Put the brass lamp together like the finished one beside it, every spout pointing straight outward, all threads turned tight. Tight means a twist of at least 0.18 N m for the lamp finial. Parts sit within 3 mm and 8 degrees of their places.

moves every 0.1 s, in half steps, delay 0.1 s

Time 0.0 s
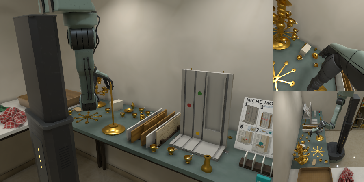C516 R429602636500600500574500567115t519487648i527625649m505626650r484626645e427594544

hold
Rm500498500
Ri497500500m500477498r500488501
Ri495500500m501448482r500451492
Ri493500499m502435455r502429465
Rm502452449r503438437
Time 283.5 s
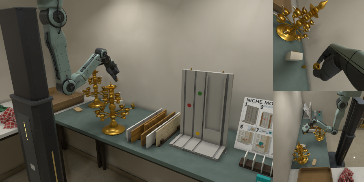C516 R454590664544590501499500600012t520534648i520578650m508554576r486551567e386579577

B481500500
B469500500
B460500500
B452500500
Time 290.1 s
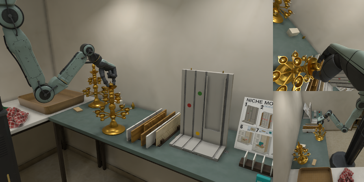C516 R453579590524595482559500580021t519528648i520585650m508553579r486550570e367576538

R498482501t500498500i500501500m500500503r500500505
R500468500m500500503r500500504
R500458500m499500503
R498454504501504502500
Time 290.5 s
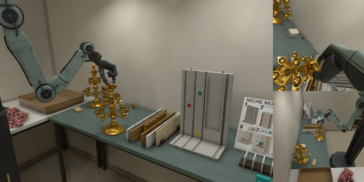C516 R453576590524595482559500580024t519526648i519587650m508553585r486548578e369576539

R490454523502516503500m500500503
R482462542502528503500m500500502
R473482559502538503500m500500502
R469506570504542505500
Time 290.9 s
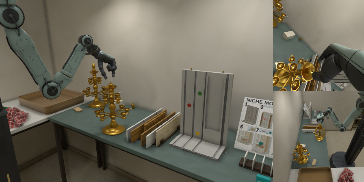C516 R451566594521596481568499573025t519526648i520587650m508553588r486548580e375573545

R470528569504540505500
R473542559505534503500
R479540542505522503500
R488530527504510502500
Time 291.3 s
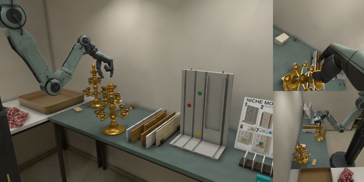C516 R444571609512597479587500549025t519526648i520587650m508552589r486548580e372572554

R494516512
hold
R500500500
hold
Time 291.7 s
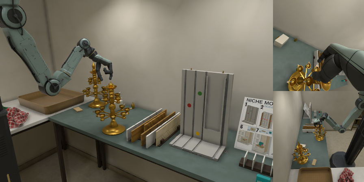C516 R443575612510598480589500545025t519526648i520587650m508552589r486548580e370572554

B501500500
B508500504
B521500511
B535501518
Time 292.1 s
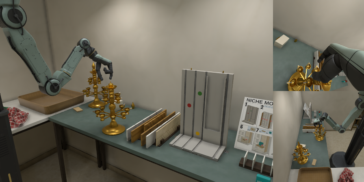C516 R443575614510598481589500546025t519526648i520587650m508552589r486548580e371572555

B544501522
R504506512 B547501522
B544501521
B535501518
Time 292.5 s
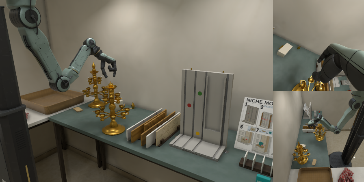C516 R447576639511598481585500552025t519526648i520587650m508552589r486548580e378572571

B521500511
B510500502
B511500495
B523500489
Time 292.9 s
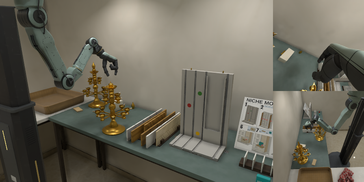C516 R448575648512598481584500554025t519526648i520587650m508552589r486548580e382572582

B536500483
B545499479
B547499478
R504500499 B542499481
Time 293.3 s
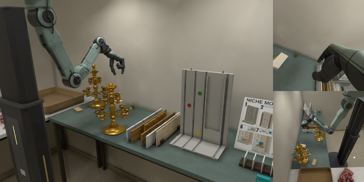C516 R463576657511598481587500549025t519526648i520587650m508552589r486548580e391572592

R497496492 B532500486
R493494491 B519500492
hold
hold
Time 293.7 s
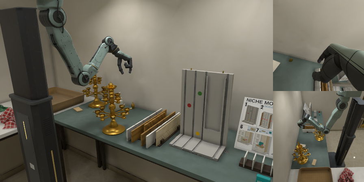C516 R475576663510598481589500546025t519526648i520587650m508552589r486548580e402572603

hold
hold
hold
hold
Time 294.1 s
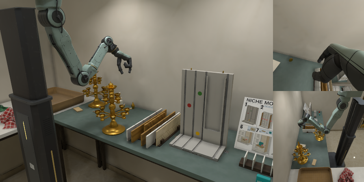C516 R474575662510598481589500546025t519526648i520587650m508552589r486548580e402572603

hold
hold
hold
hold
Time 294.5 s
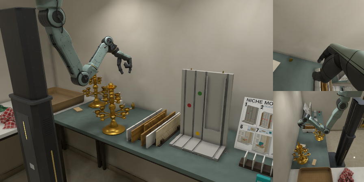C516 R474575662510598481589500546025t519526648i520587650m508552589r486548580e402572603

R504516505501506502500
R505536509504512502500
R507560515507520502500
R509582518507528502500
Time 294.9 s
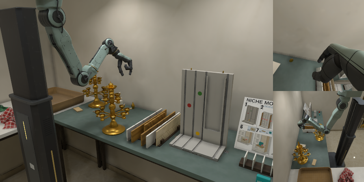C516 R475581664508598482591500540025t519526648i520587650m508552589r486548580e401573602

R512600521507532502500
R514612527510534503500
R516616530511534501500
R515614532513532500500
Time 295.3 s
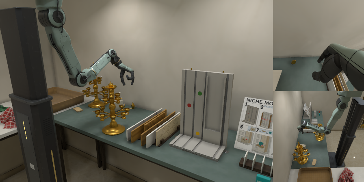C516 R477604669501599487599501517025t519526648i520587650m508552589r486548580e399573602

R516608536514530499500
R517604538514528499500
R518594539514526499500
R517582538514524499500
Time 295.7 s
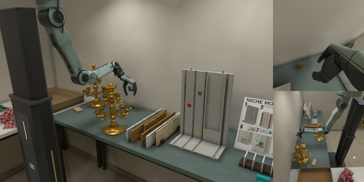C516 R481627678499600496600501494025t519526648i520587650m508552589r486548580e401571606

R514560530512518499500
R508538519508510497500
R503516510505504496500
R500504503
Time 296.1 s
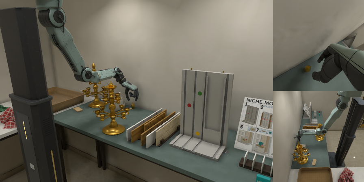C516 R484639684500600502599500483025t519526648i520587650m508552589r486548580e405568612

R500500500
hold
R501502502
R501518504
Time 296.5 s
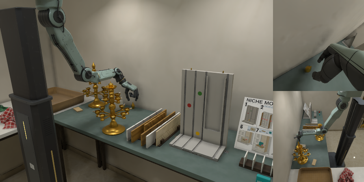C516 R484639684501600503599500483025t519526648i520587650m508552589r486548580e405568613

R502532509
R503544513
R502548516t500501501i500497500
R500544513501502502500t500501500
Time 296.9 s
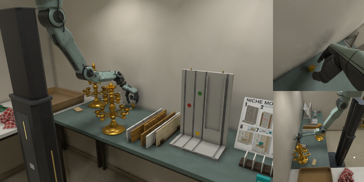C516 R484649687501600503599500483025t519526648i520587650m508552589r486548580e408565618

R500534510t501506499i501493499m500500498r500500498
R501520504t500502500i500497500m500500501r500501500
R501508502t500505500i500495500m500500501r500500501
Rt499506501i500494501r500500501
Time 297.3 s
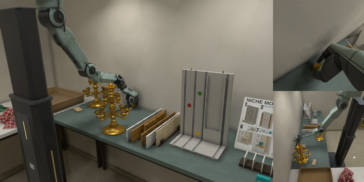C516 R484654688500600503598501482019t520529648i520582650m508552589r486549579e410562621

Rt500510500i501493500
Rt500506500i501494500
Rt501503499i501494498m500500499
Rt501508498i501488497m500500497r500500497
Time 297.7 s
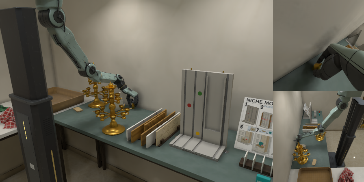C516 R484654688500600504598501482013t519534649i521579651m508552590r486548580e410562621

Rt501514496i502483495m500499496r500500496
Rt501516495m500500496
Rt502517495i503484495m500500496r500500496
R499498498m500500496
